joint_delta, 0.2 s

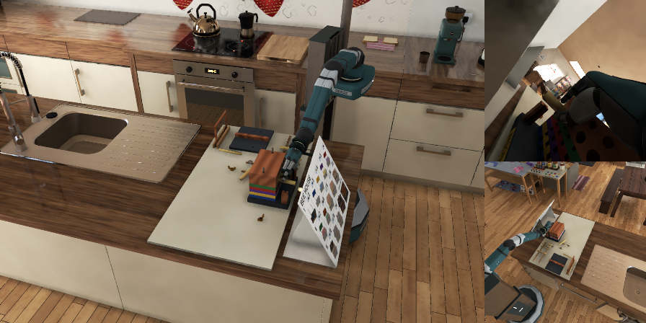R joints 86 72 52 -27 -8, 125 -872 121, -4 -72 -70, 15 -69 70, 11, tips 15 28 124, 15 65 126, 7 43 68. Torso joints 718. Base. Camera 728 -2128 1227, -43 68 -59, 85 53 -2

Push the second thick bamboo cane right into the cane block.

R490495510495500499t500500500i500500500m500500502 B500500500
